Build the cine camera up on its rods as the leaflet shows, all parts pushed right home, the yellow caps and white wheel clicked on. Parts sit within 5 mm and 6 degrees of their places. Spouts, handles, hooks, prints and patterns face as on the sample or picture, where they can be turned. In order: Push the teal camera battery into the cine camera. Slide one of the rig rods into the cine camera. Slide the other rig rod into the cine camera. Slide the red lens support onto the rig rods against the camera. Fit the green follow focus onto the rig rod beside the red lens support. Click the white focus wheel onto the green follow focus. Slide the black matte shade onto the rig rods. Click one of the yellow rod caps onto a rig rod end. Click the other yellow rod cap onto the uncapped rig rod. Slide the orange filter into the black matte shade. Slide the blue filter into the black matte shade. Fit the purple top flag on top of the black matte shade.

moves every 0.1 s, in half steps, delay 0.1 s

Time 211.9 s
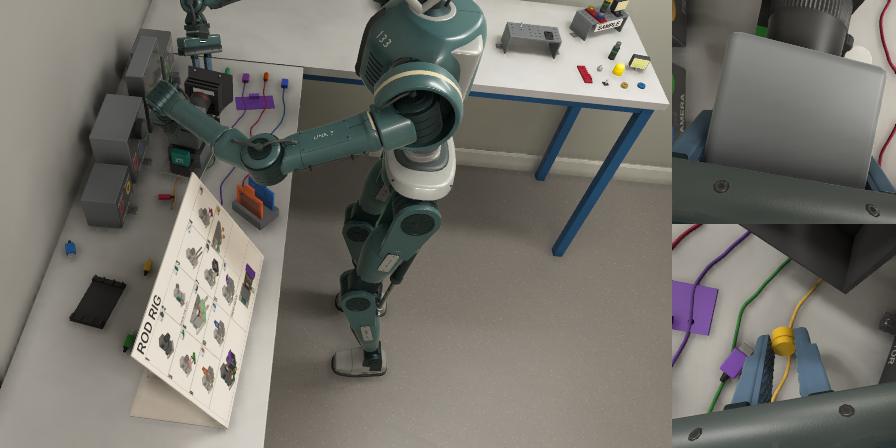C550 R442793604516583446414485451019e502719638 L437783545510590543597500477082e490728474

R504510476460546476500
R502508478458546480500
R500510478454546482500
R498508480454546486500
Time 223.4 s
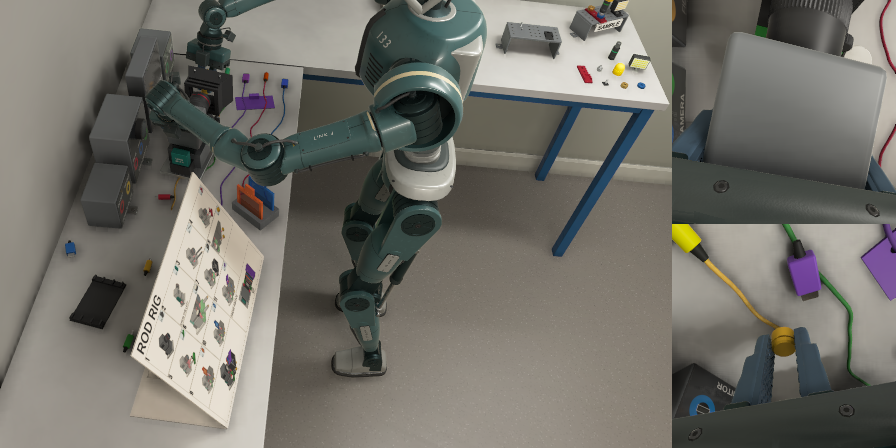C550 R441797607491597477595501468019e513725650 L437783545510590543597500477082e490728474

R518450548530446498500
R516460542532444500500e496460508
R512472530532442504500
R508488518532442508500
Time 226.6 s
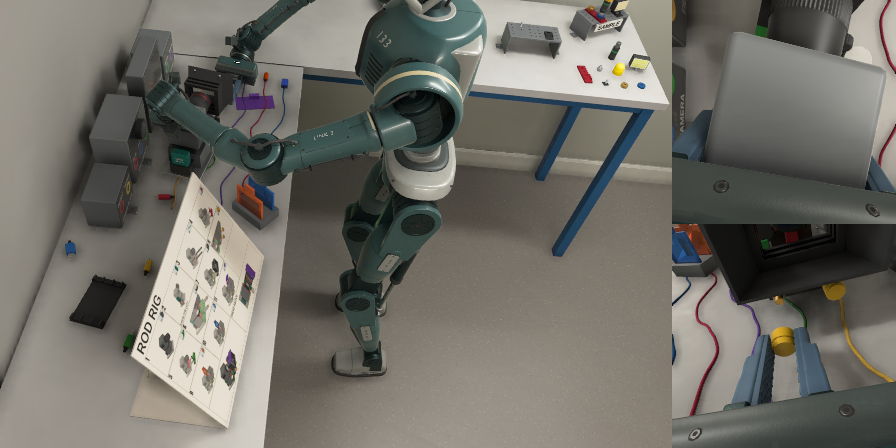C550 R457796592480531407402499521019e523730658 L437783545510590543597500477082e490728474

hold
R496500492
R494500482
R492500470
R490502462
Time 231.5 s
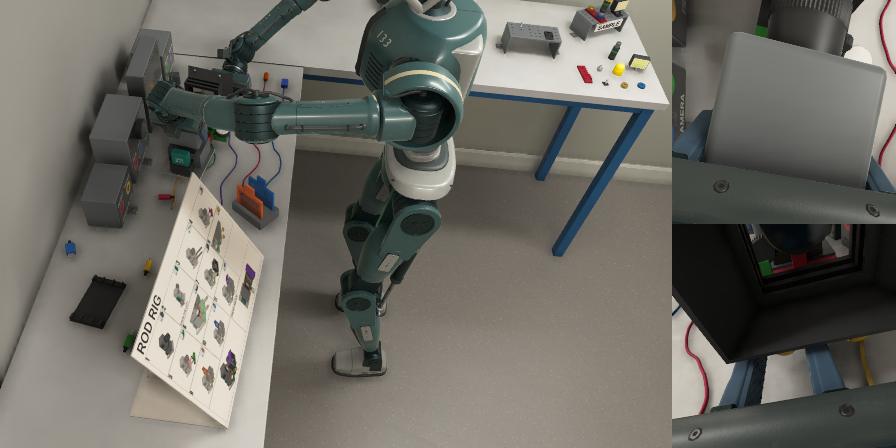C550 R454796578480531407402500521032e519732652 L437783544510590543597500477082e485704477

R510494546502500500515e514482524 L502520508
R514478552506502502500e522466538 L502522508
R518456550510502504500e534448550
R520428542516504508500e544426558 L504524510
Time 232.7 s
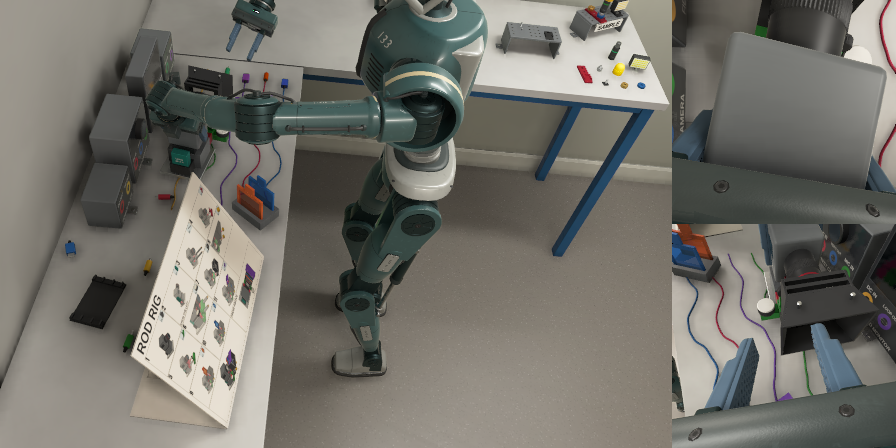C550 R467757594465559427406480528047e542696674 L437783544510590543597500477082e485704477

R508506454508512490500e458448474
R506514460504510490500e452442464
R504516460504508490500e448436456
R504516462506508490500e450444454
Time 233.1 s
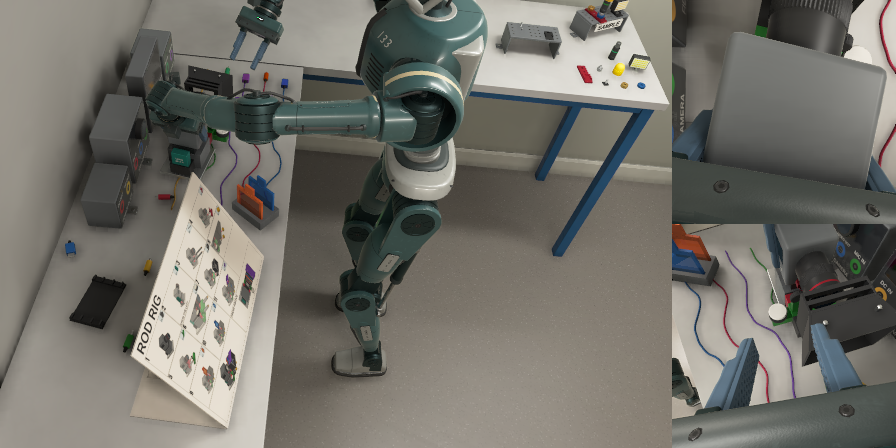C550 R470757582464567435408484536047e531682666 L437783544510590543597500477082e485704477

R506514462506508490500e456460458
R508514462504508490500e462478464
R508514462504510490500e468506478
R506516462504510490500
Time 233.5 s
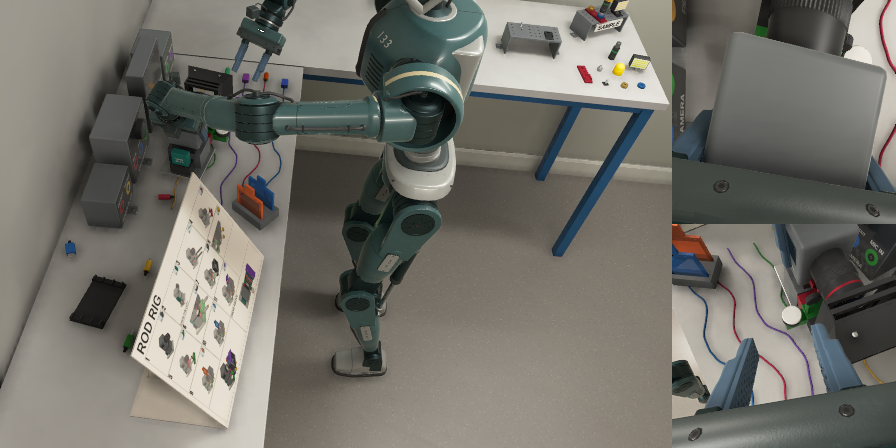C550 R471759575464571440409488539047e525676659 L437783544510590543597500477082e485704477

R504514464504510490500
R504514462504510490500
R510520440506514484500
R518530412508520478500
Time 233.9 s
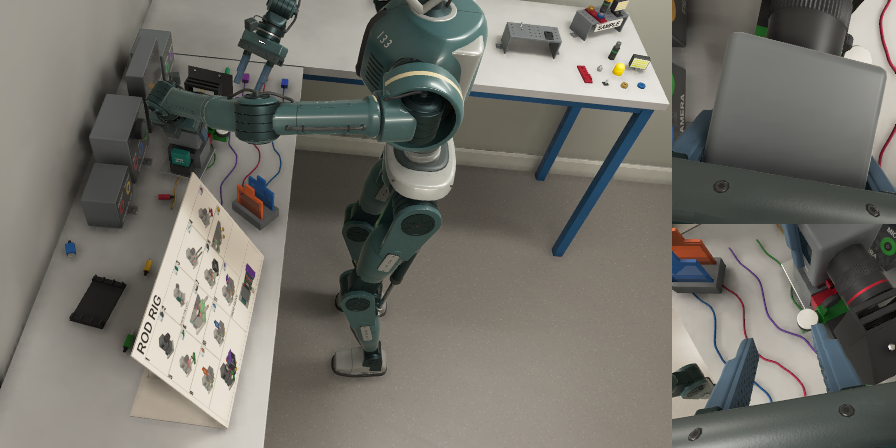C550 R473762565465576445412493546047e515684654 L437783544510590543597500477082e485704477

R524536392510524474500
R524534386510524474500e416526382
R524528384508520478500e428518370
R520520384508514484500e444510368
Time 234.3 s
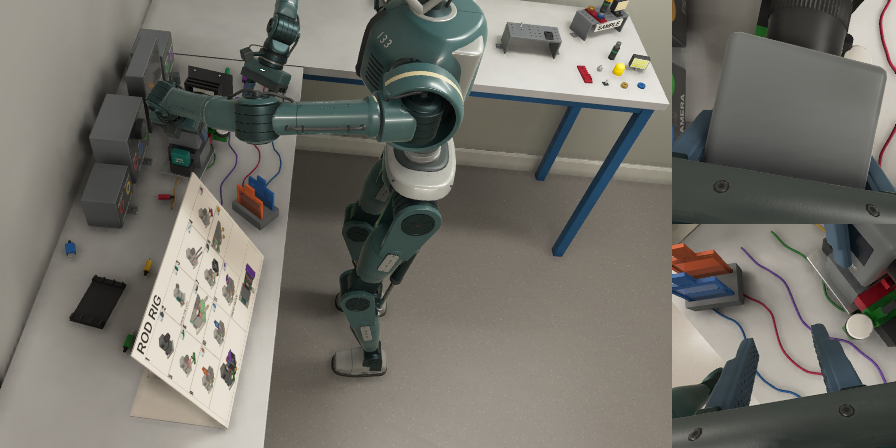C550 R478768546471584455419503558047e502689638 L437783544510590543597500477082e485704477

R516512386510508492500e460504368
R514506386510504498500e474502366 Le500508512
R512502392510500500500
R508500406508498500500
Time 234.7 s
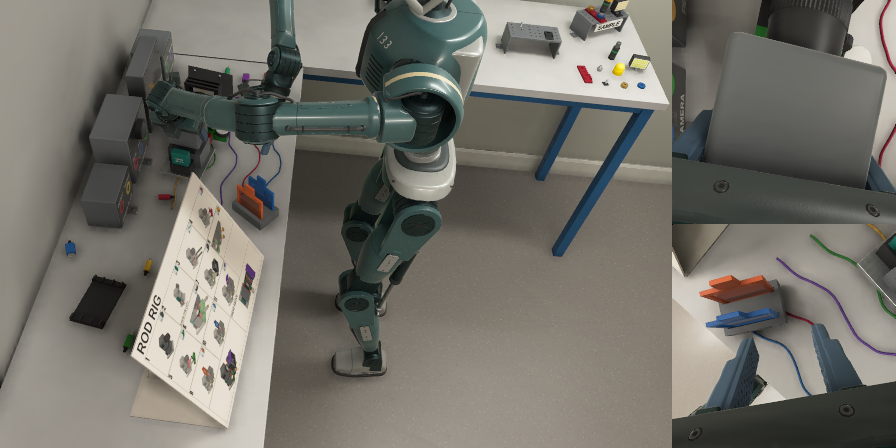C550 R482771521473589464424503564047e492690610 L437783544510590543597500477082e485704477

R506500430506498502500
R502500454504500502500
R500500478
R496500492
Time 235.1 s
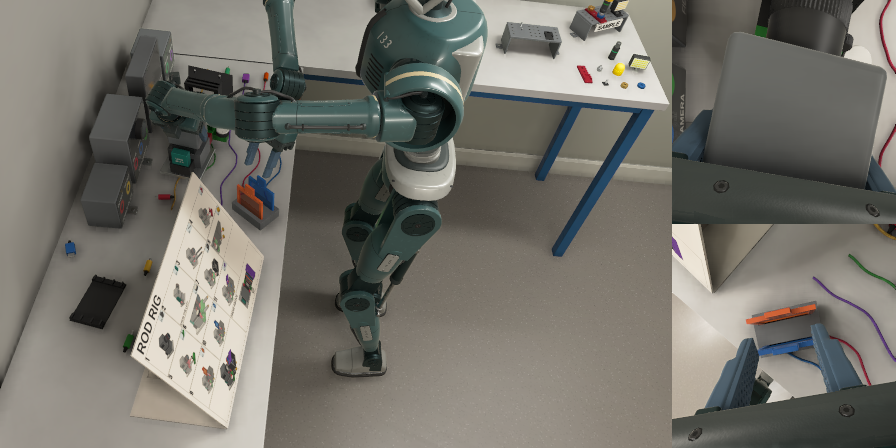C550 R484771505473591469423499564047e492691592 L437783544510590543597500477082e485704478

hold
hold
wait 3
R494502504
hold
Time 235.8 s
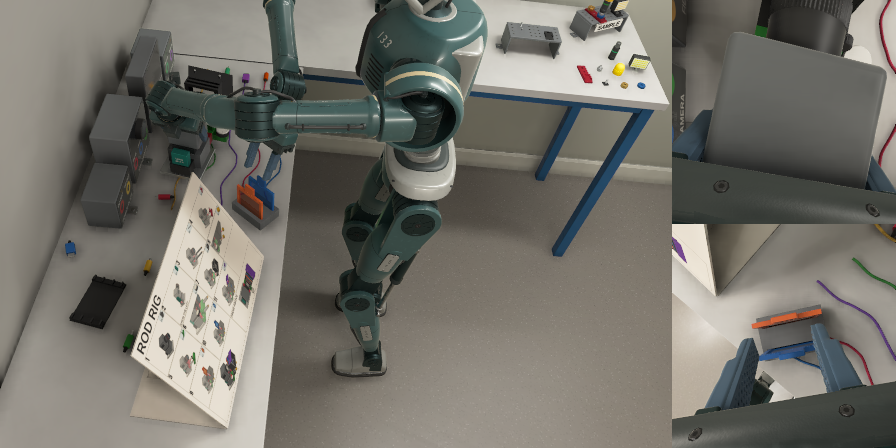C550 R484770504472591468423499564047e492691591 L437783544510590543597500477082e485703478

hold
hold
R494508498
R492516496
R488530492
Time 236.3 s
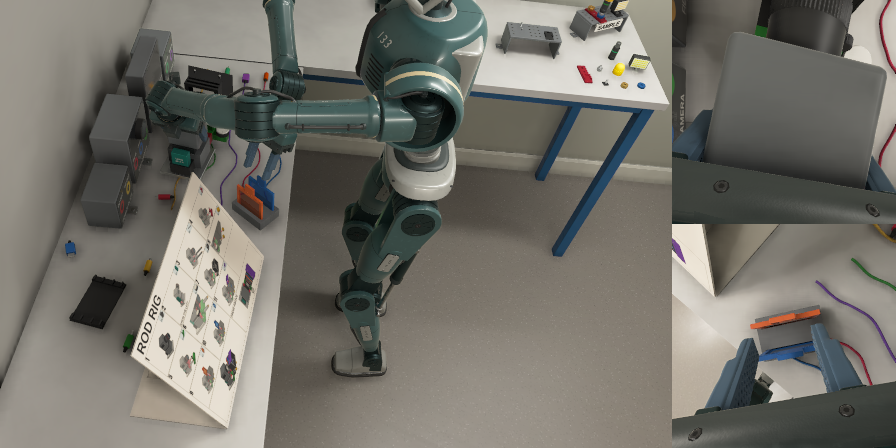C550 R483771504472591468423499564047e492692591 L437783544510590543597500477082e485704478

R486540488 L504524510
R484544486
R486538488
R490526492500500500500
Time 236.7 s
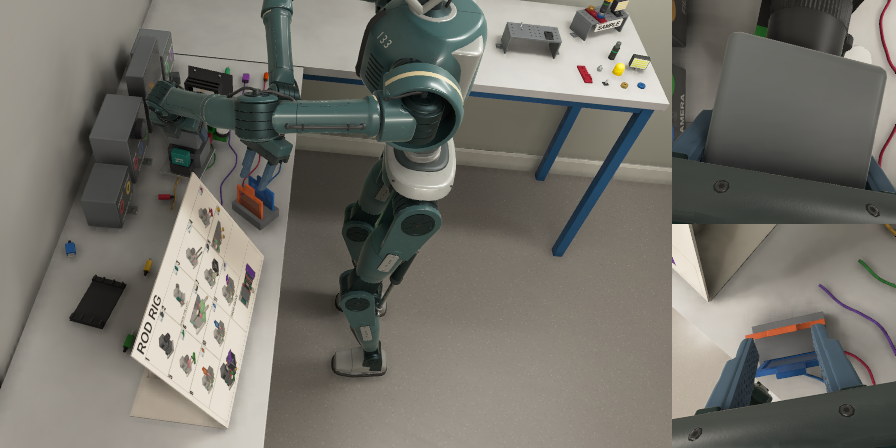C550 R481778502472591469423499564047e492697588 L437783544510590543597500477082e485703478

R494516496
hold
L504522508
hold
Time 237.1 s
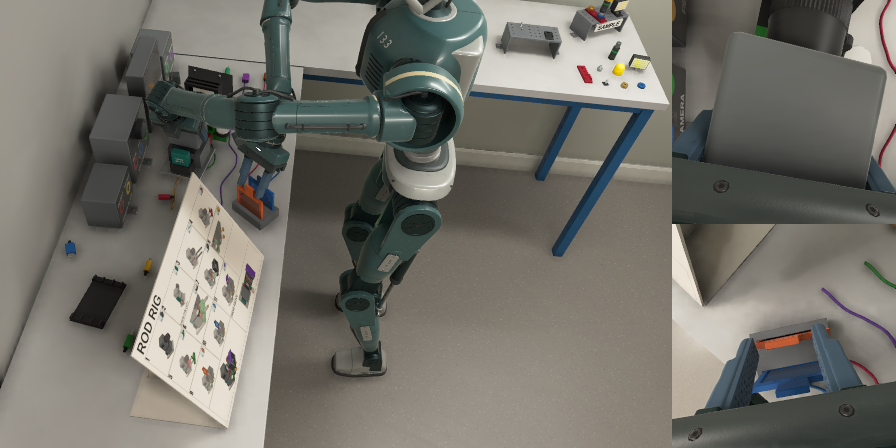C550 R480782500472591469423499564047e492700586 L437783544510590543597500477082e485703478

R496500502500500500467
hold
hold
R498502502
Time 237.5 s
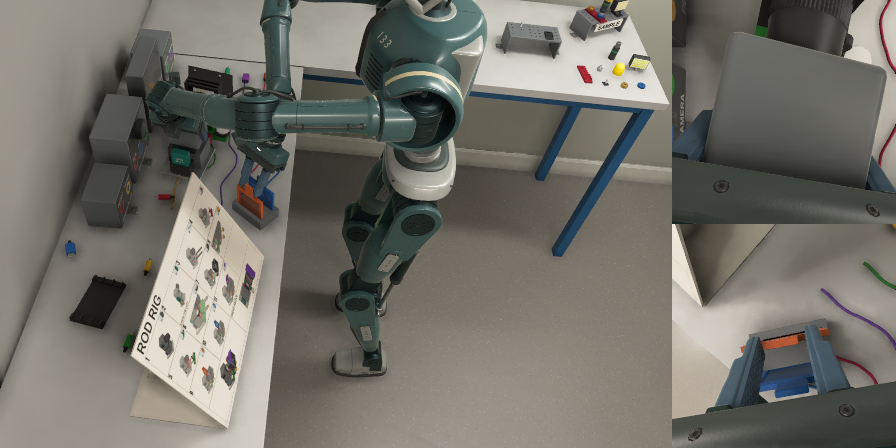C550 R480782500472591469423498564027e492700586 L437783544510590543597500477082e485703478

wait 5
R498502500
hold
hold
R500496500
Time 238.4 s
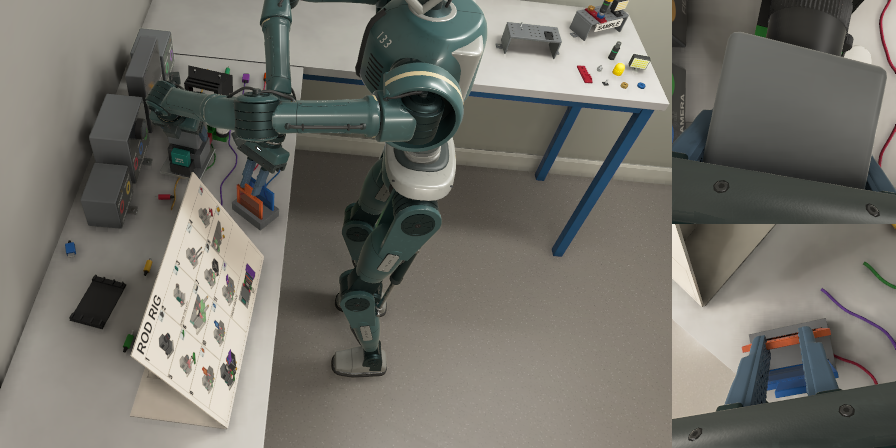C550 R480782500472591469423498564026e492700586 L437783544510590543597500477082e485703478

R500488500
R498472502
R496456508e500466512
R494432516498502504500e502446520
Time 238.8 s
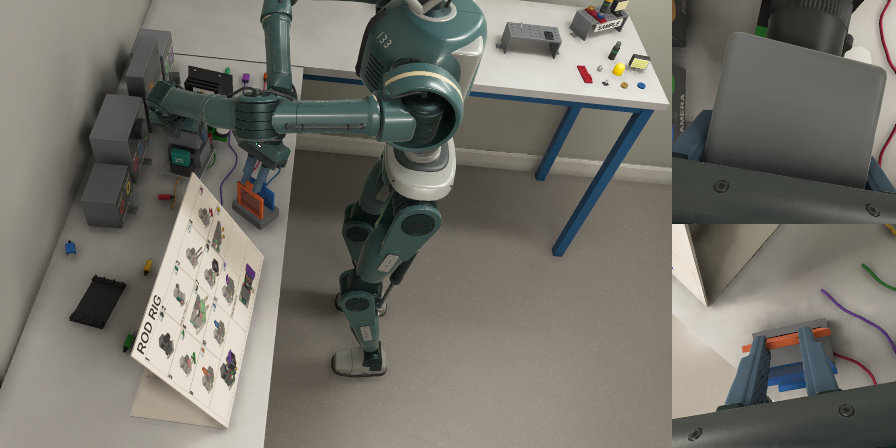C550 R480778500472591469423498564026e492698586 L437783544510590543597500477082e485703478

R494414526496502508500
R494400540496502512500
R496396552494500512500
R504408568496494512500
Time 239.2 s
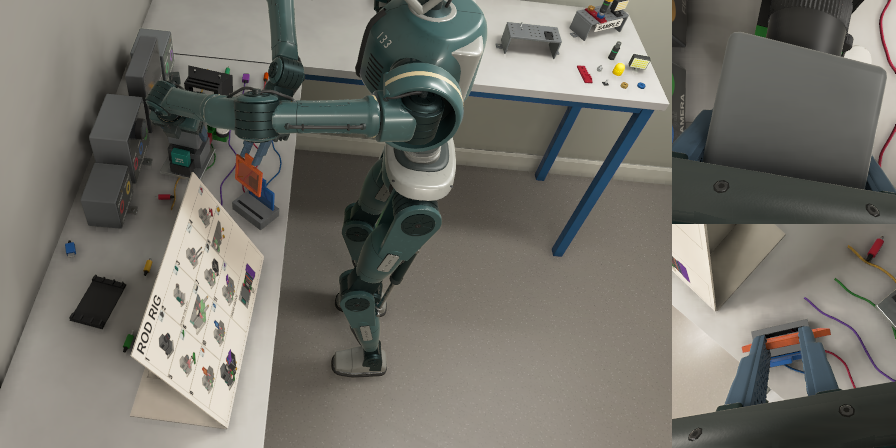C550 R479759506466588467424495565026e493686594 L437783544510590543597500477082e485703478

R510426582498486510500
R512448594502476506500e526462610
R504466602504470502500e532478618
R482474600506470500500e536490614
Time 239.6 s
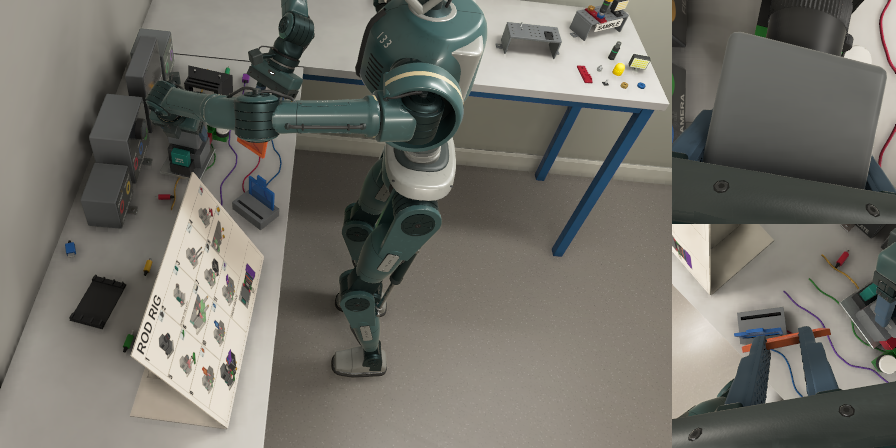C550 R482744526466586461416490553026e499674620 L437783544510590543597500477082e485703478

R454474596508470500500
R426470586510474502500
R408468580510476502500
R402472578508478502500
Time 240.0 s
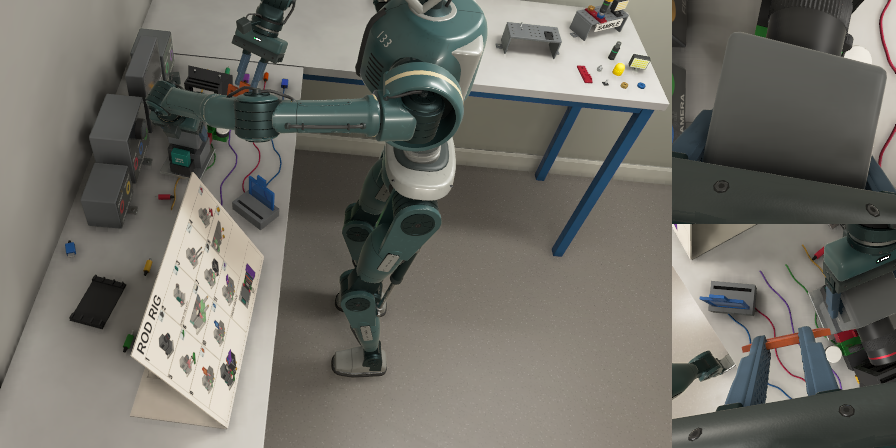C550 R472738543472588461408488537026e504675635 L437783544510590543597500477082e485703478

R406482580506480500500
R414498586504484494500
R424512590502488488500
R438524584498492486500
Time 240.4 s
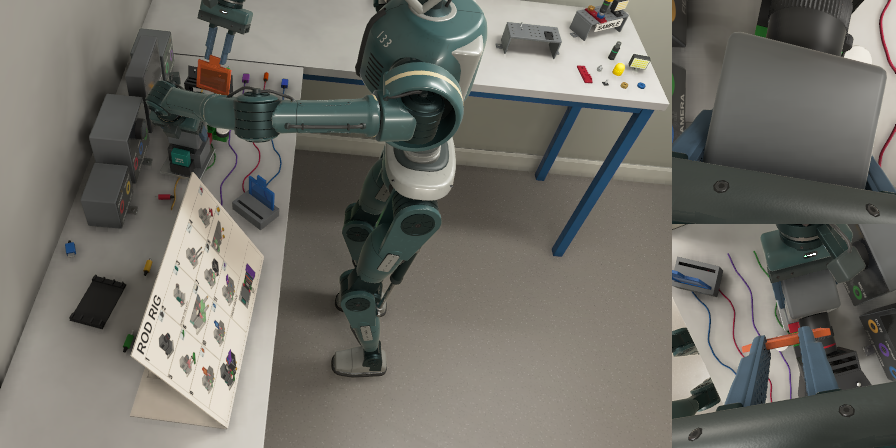C550 R454736560480590461404490525026e507681643 L437783544510590543597500477082e485703478

R450528574498494486500
R464524556498496488500
R478516536500498492500
R488510518
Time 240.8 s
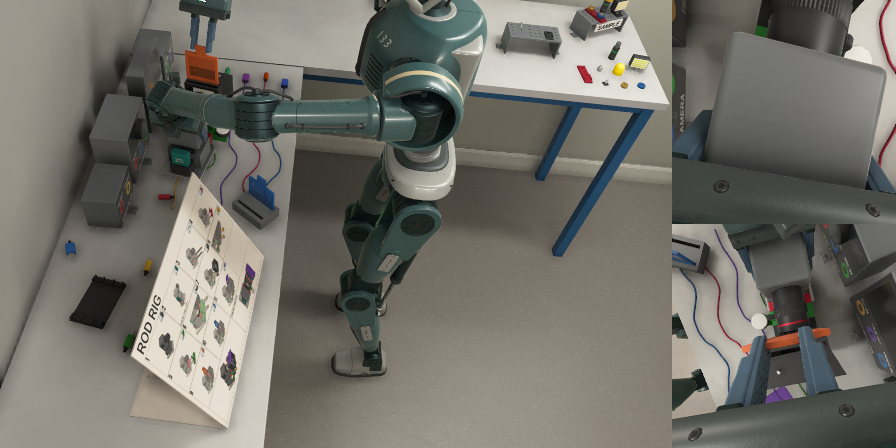C550 R445740573491591459402500521026e507689646 L437783544510590543597500477082e485703477

hold
hold
hold
R498508500 L504524508
R498512500
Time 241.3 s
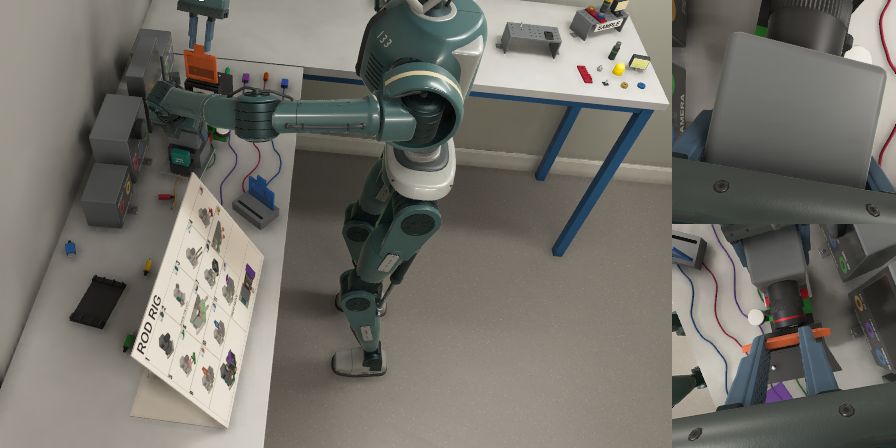C550 R444741575491591459402500521026e506689646 L437783544510590543597500477082e485703478

R498518500e500502500 L504526508
R496520500e498502498
R496518500e500502500 L504528508
R496518502
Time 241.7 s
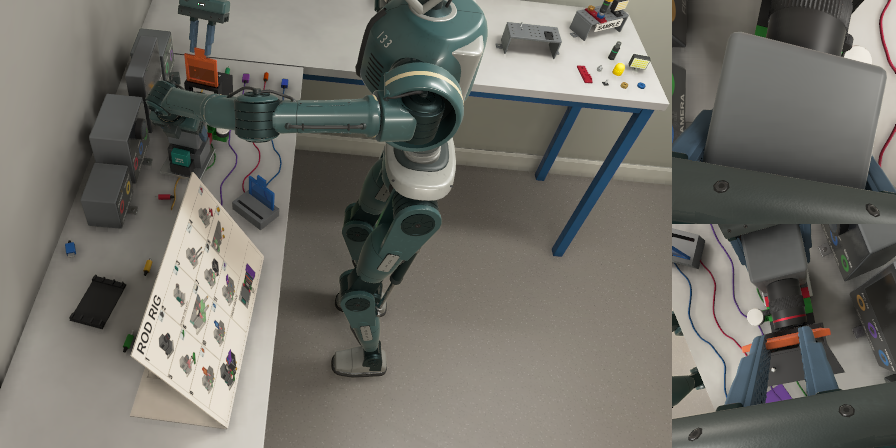C550 R444744574491591459402500521026e506690646 L437783544510590543597500477082e485703478

R496514502 L504530508
R496512502
R496508500
hold
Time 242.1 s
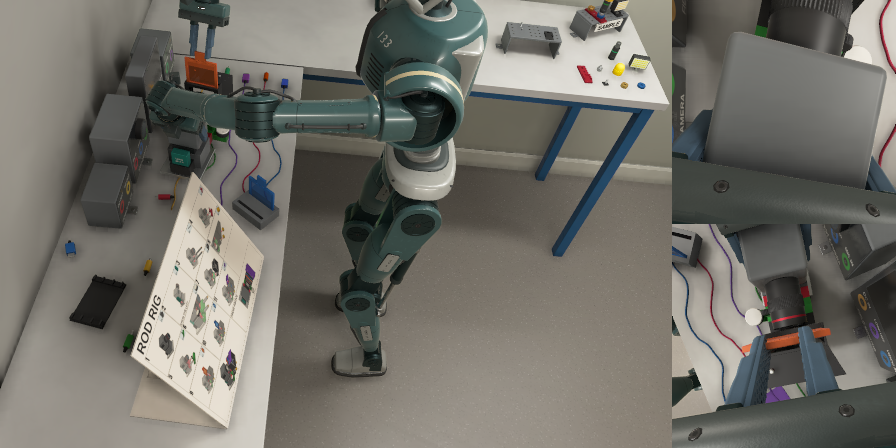C550 R444746574491591459402500521026e506691646 L437783544510590543597500477082e485704478

hold
hold
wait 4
R494510502
R494516502
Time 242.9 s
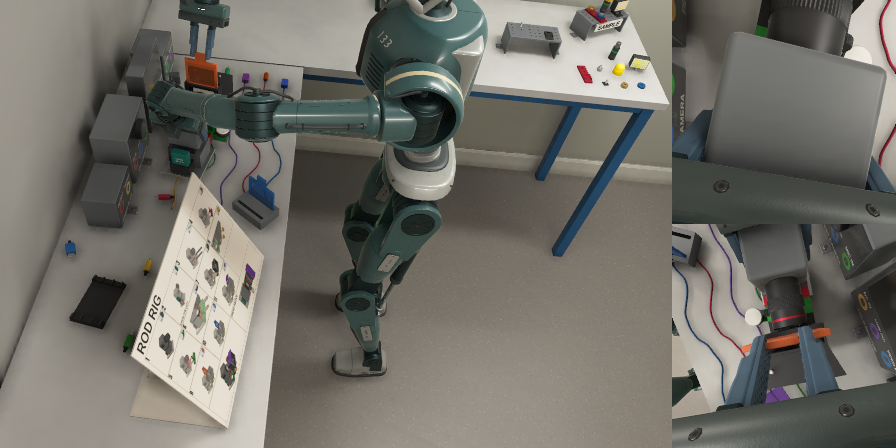C550 R444746574491591459402500521026e506691646 L437783544510590543597500477082e485704478

R496518502
R496516502
R496512502
hold
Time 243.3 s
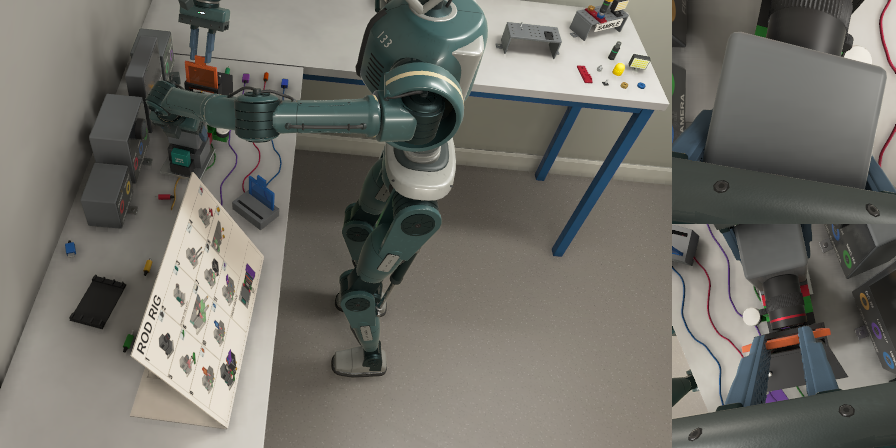C550 R444749574491591459402500521026e506692646 L437783544510590543597500477082e485704478

R496504500
hold
R496504500
R496510500
R496520500
R496534500
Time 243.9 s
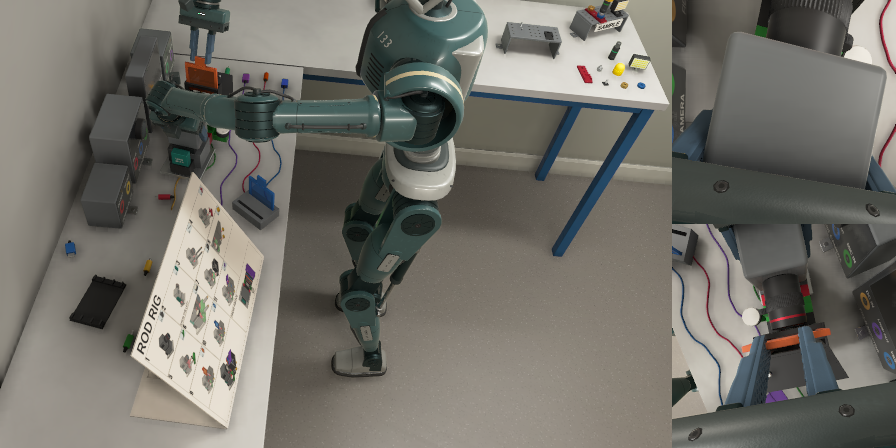C550 R444750574491591459402500521026e506693646 L437783544510590543597500477082e485704478

R496546500
R496552502
R496552502
R496544500
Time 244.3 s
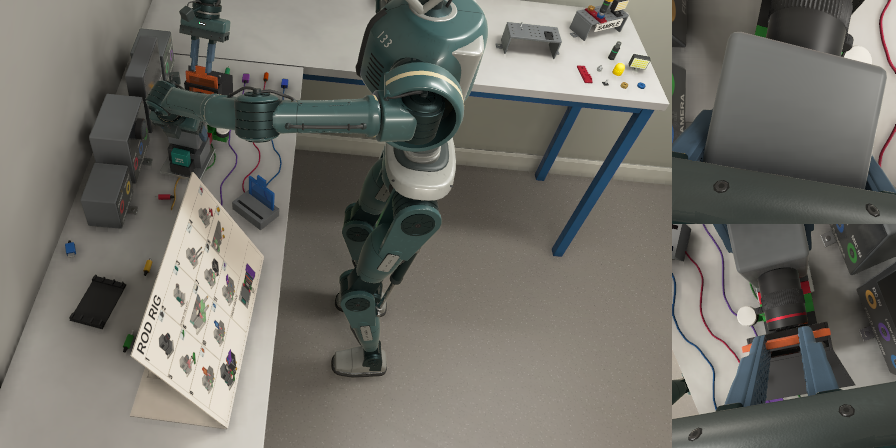C550 R444759574491591459402500521026e505697645 L437783544510590543597500477082e485704478

R496536500
R496524500
R496516502
hold
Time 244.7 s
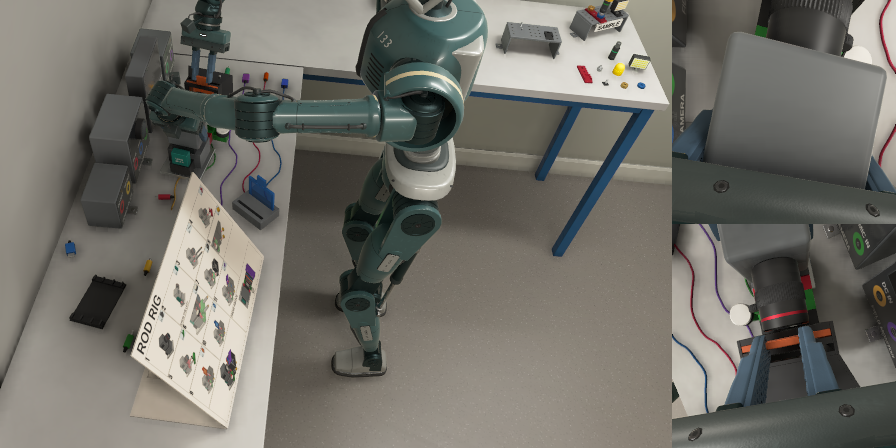C550 R445764574491591459402500521026e505699645 L437783544510590543597500477082e485704478

hold
R496506500
R496502500500500500513 L504526508
hold
L504524508
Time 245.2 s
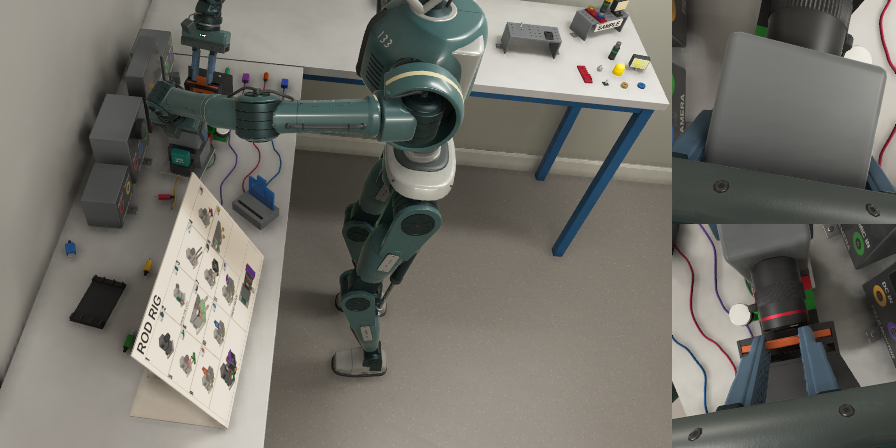C550 R445765574491591459402500521029e505700645 L437783544510590543597500477082e485704478

hold
hold
hold
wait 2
R498494504
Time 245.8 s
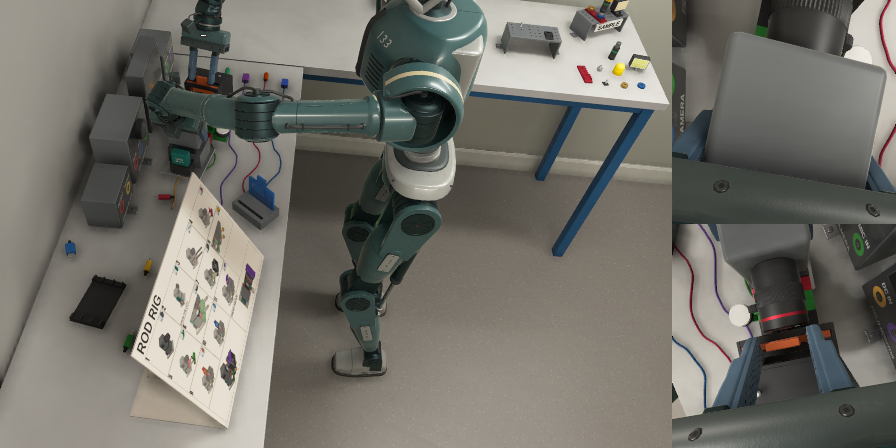C550 R444764574491591459402500521039e505699645 L437783544510590543597500477082e485703478

R500484508
R504466514502498500500
R510452514502498500508
R522446502502500498500e514460512
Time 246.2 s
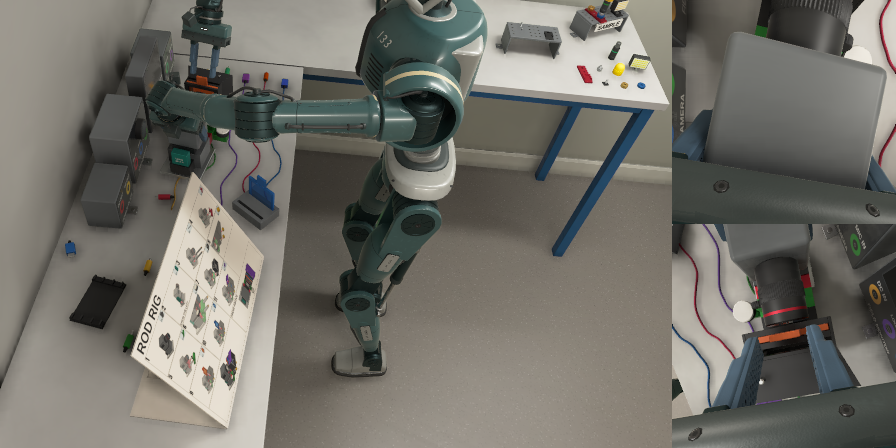C550 R446758576491591460402499520041e507696647 L437783544510590543597500477082e485703478

R536452484504504498500e512460508
R548472456504508498500e504468498
R556496430502512498500e494476486
R558522412500518498500
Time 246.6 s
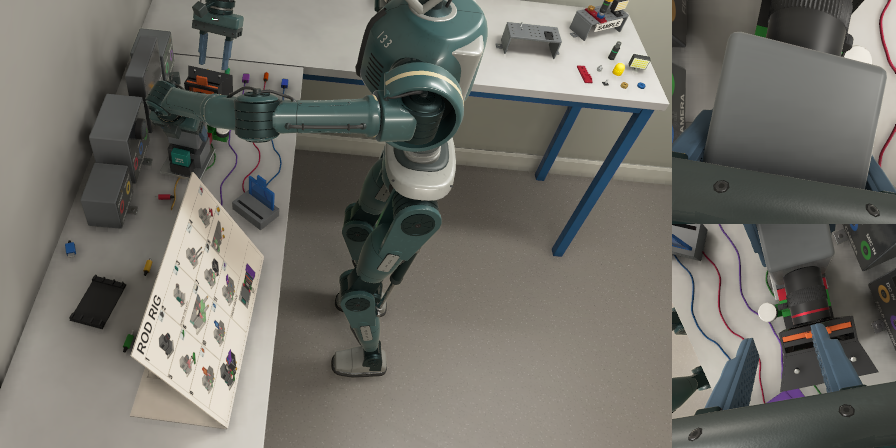C550 R454751570490592462403499524047e508690648 L437783544510590543597500477082e485703478

R560536402498522500500
R560540398498524500500
R562540396498524500500
R562540398498524500500
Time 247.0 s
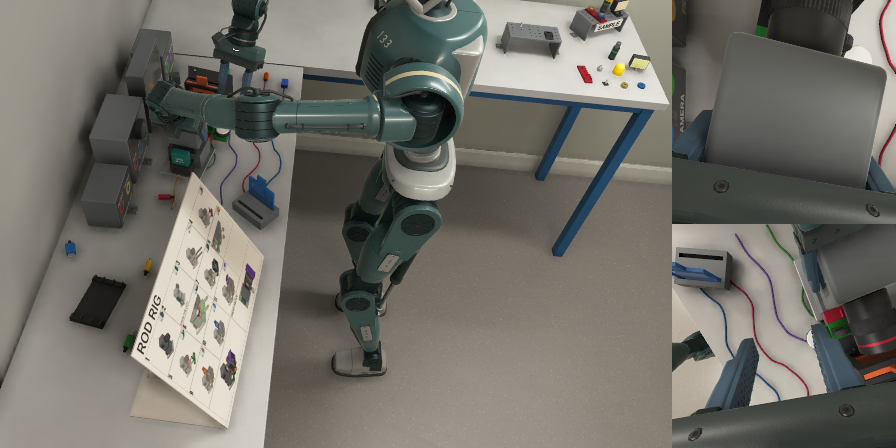C550 R467757549483592464408498539047e503687639 L437783544510590543597500477082e485703478

R562540398498524498500
R560540398498524498500
R560540400498524500500
R554536410498522500500
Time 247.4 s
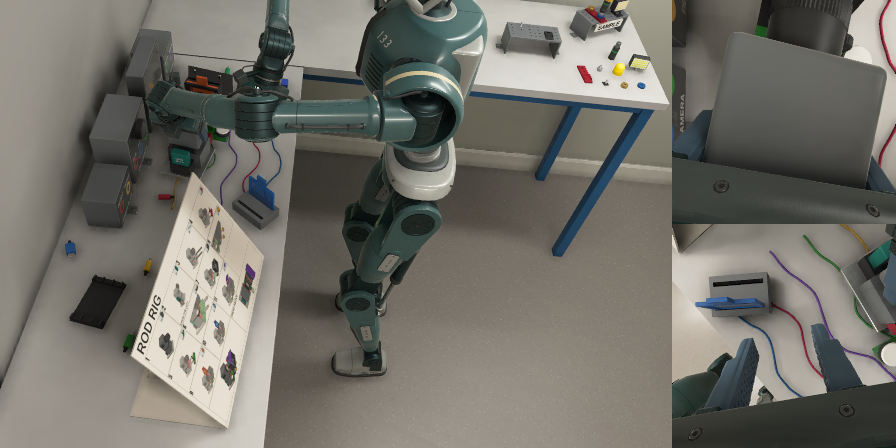C550 R480765528477591467415498553047e495686619 L437783544510590543597500477082e485703478

R546530424498518500500e488520406
R530522446498514500500e496512428
R520516466498510500500
R508508486
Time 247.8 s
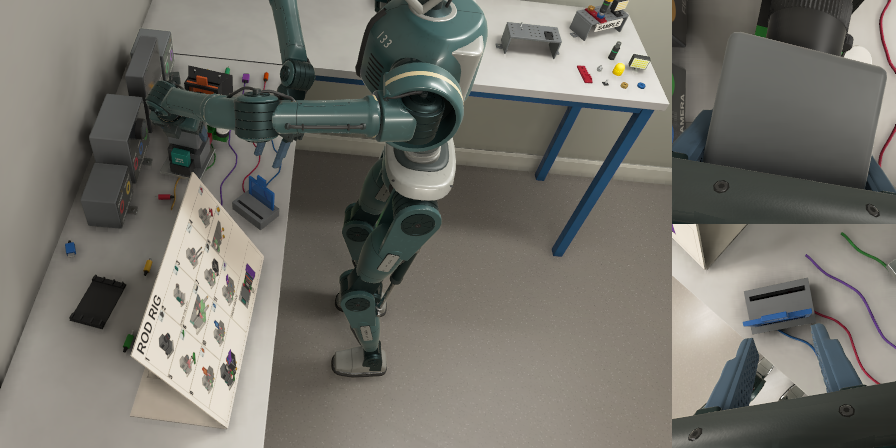C550 R489770513472591469422498563047e492690600 L437783544510590543597500477082e485703478

R500502496
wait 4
R498500502
hold
hold
hold
R494508500
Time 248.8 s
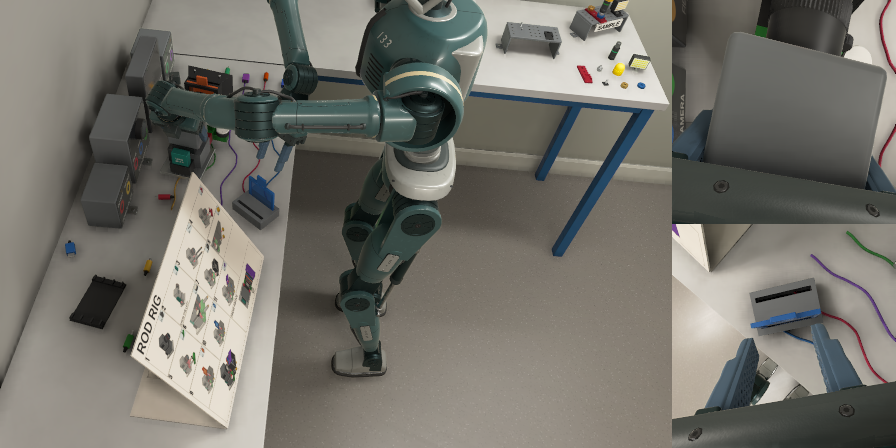C550 R490771512472591469423498564047e492691597 L437783544510590543597500477082e485703478

R492516498
R490530492
R486540488500500498500
R484542488
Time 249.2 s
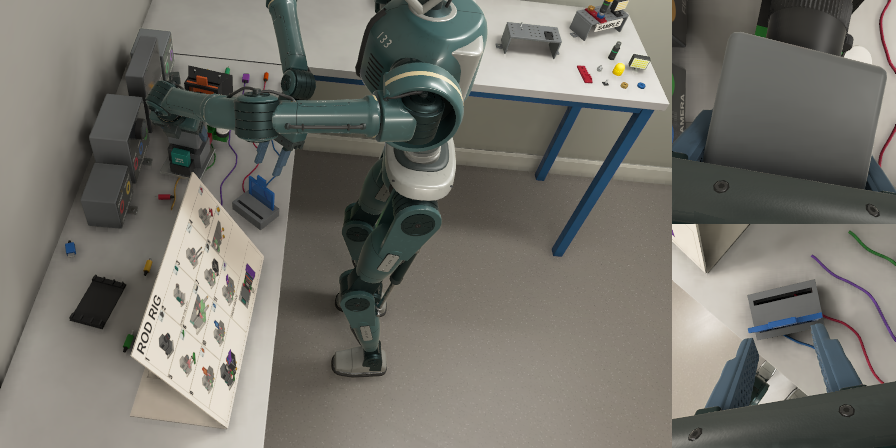C550 R489775510472591469423498564047e491693596 L437783544510590543597500477082e485703478

R486538488
R490526492
R494516496
hold
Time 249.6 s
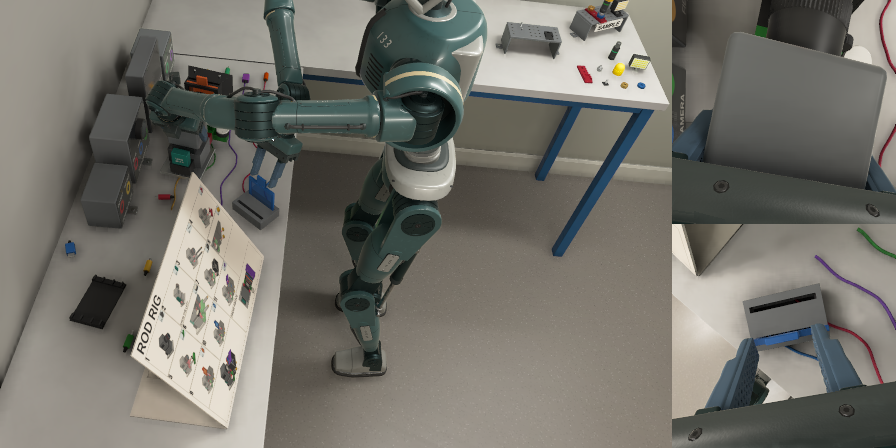C550 R487781508473591469423499564047e491699593 L437783544510590543597500477082e485703478

R498504500
R498502502500500500467
hold
hold
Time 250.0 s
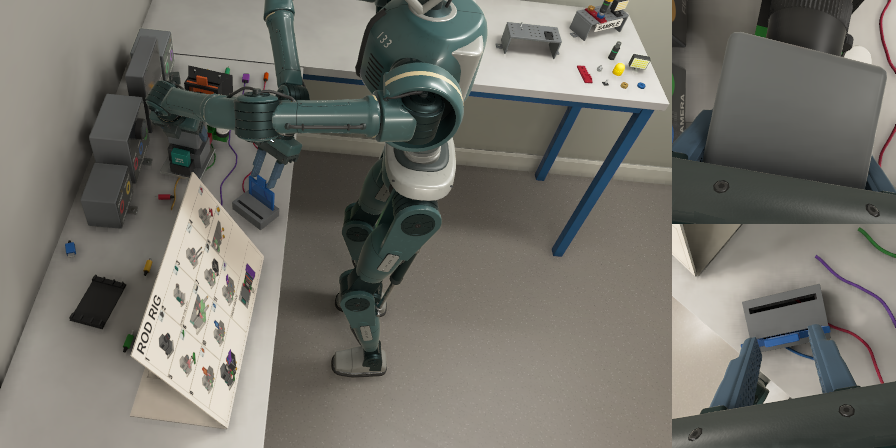C550 R487782508472591469423499564033e491699593 L437783544510590543597500477082e485703478

hold
hold
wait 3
R496496500
R496488500
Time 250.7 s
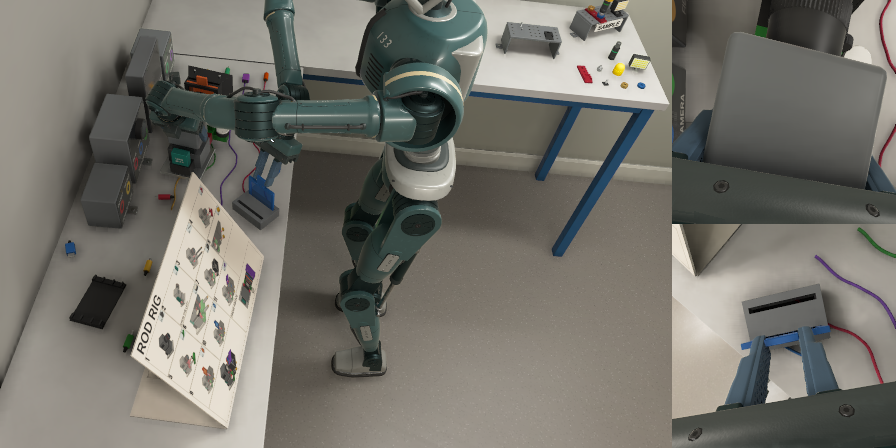C550 R487782508472591469423498564026e491699593 L437783544510590543597500477082e485703478

R496474504
R494462510498498500500
R486450522500496502500e502458528
R476440540500492502500e504450550
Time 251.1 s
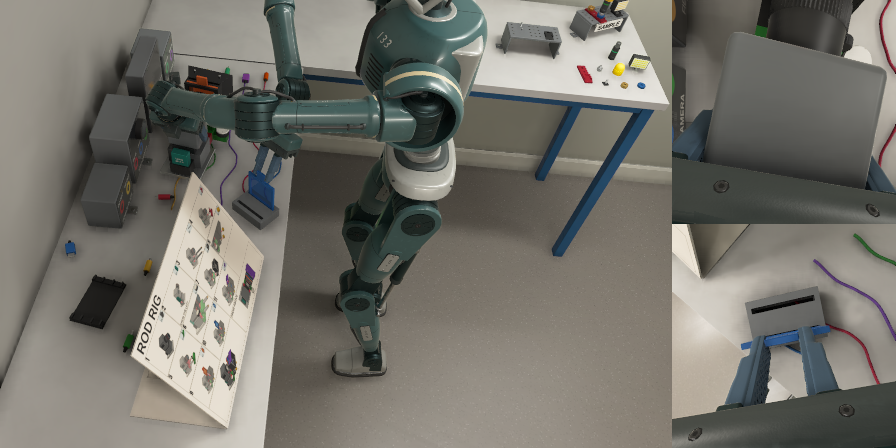C550 R486776509473591468423499563026e491694596 L437783544510590543597500477082e485703478

R466430558500488504500e508446574
R456426576500484504500e516446592
R450424584502482504500e522454602
R450424588502482504500e530462604
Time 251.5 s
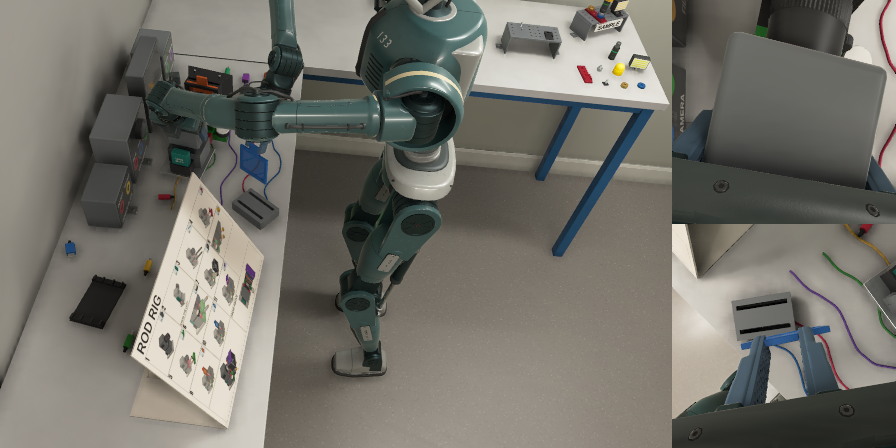C550 R480763520473590467418496557026e493685608 L437783544510590543597500477082e485703478

R448422588500482506500e536470602
R450424588500480506500e540480596
R446428590500480504500e542492588
R444436592500482502500e542502582
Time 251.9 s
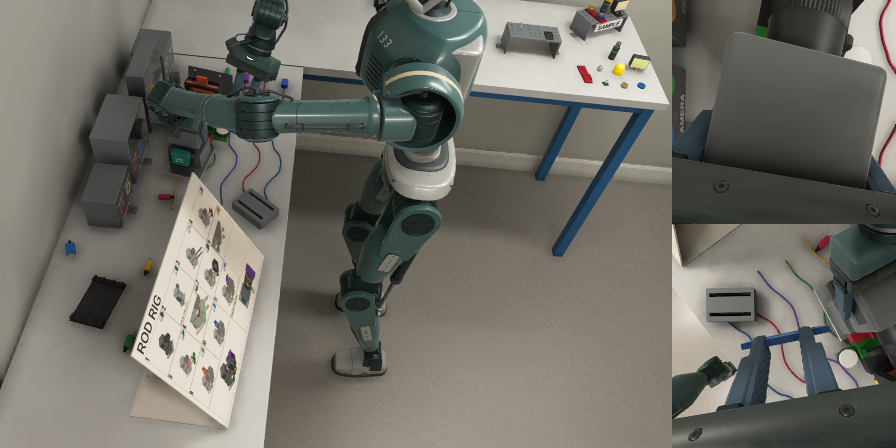C550 R470746538474589463411493546026e500679630 L437783544510590543597500477082e485703478

R440452596500482496500e536516570
R438466600500480492500e528524556
R436482604500478488500e518530540
R436492604500480486500
